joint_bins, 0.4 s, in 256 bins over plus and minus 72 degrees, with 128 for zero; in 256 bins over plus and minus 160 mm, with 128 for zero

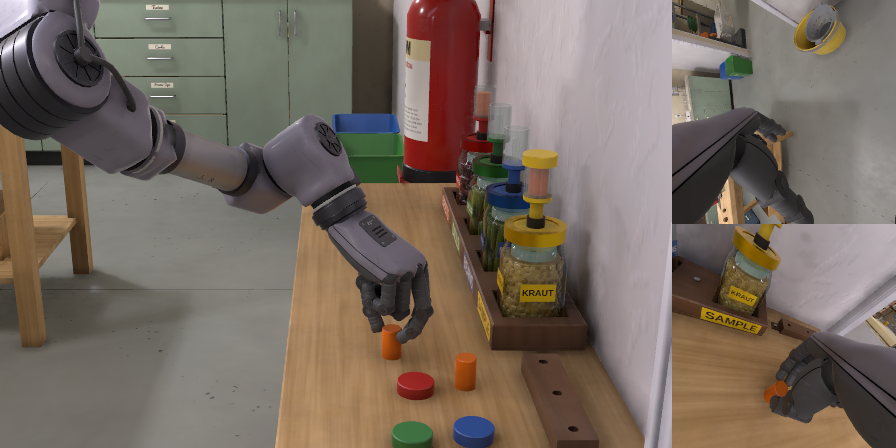R joints -36 34 102 -11 -64 99, 236 -535 40, 0 0 -100, 31 -95 0, 21, tips 15 28 125, 22 65 126, 5 65 126, -11 40 66, -27 38 60. L joints -16 15 124 -20 -101 -1, 274 436 180, -48 48 -73, -87 -29 39, 96, tips 15 12 123, 26 -105 124, 5 -106 125, -16 -106 122, -40 -102 103. Torso joints 738. Base. Camera -479 -1228 507, 63 70 -33, 74 -67 0

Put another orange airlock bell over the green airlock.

128 128 128 128 128 128 5 129 130 127 128 128 127 128 128 127 128 128 126 128 128 126 128 128 128 128 128 128 255 128 128 128 128 128 128 128 128 128 128 128 128 128 128 128 128 128 128 128
